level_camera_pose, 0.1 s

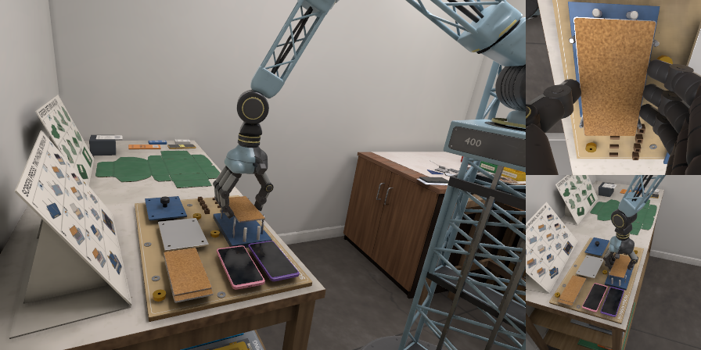R -23 378 830, -2 100 -1, -92 -2 -39, 72, tips 0 -50 176, 30 45 178, 0 46 178, -30 46 178. Camera 472, 3 32 95, 100 -9 0
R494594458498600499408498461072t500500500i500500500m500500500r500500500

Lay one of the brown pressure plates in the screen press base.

R494597458498600499408498461057t500506500i500497500m500496500r500496500
